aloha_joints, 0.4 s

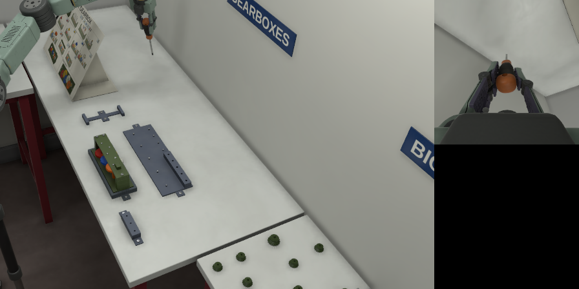R joints -29 103 80 58 -83 -93 132, 934 17 985, 29 10 -95, -33 94 0, 31. Torso joints 613. Base. Camera -322 -1193 1921, 63 41 -66, 61 -79 9
[-0.509, 1.802, 1.397, 1.011, -1.444, -1.631, 2.301, 0.26, 0.613, 0.000, 0.000, 0.000]

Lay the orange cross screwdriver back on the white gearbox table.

[-0.444, 1.766, 1.417, 0.863, -1.375, -1.571, 2.352, 0.23, 0.613, 0.000, 0.000, 0.000]
